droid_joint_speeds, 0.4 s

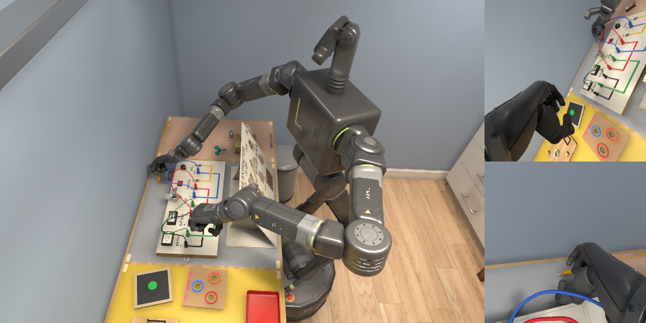R joints 44 42 -67 86 12 -60 118, 571 -264 34, 36 29 -89, 63 -77 0, 20, tips 16 22 106, 17 69 108, 6 44 75, -10 40 66, -21 39 60. L joints 99 59 -104 112 75 -42 8, 486 195 250, 19 8 -98, -65 76 -6, 9, tips 18 -30 106, 18 -64 108, 6 -44 74, -10 -40 66, -21 -39 59. Torso joints 376. Base. Camera 599 761 1118, -26 -66 -70, -94 33 4

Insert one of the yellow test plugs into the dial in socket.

[0.08, 0.26, -0.15, -0.07, 0.32, 0.76, -0.47, 0.89, 0.001, 0.013, -0.004, 0.006, -0.025, -0.009, 0.000, 0.000, -0.007, 0.000, 0.000, -0.004, 0.002, 0.002, -0.005, 0.00, 0.00, 0.00, 0.00, 0.01, 0.00, 0.00, 0.90, 0.000, 0.000, 0.000, 0.000, 0.000, 0.000, 0.000, 0.000, 0.000, 0.000, 0.000, 0.000, 0.000, 0.000, 0.000, -0.002, 0.000, 0.000, 0.000]
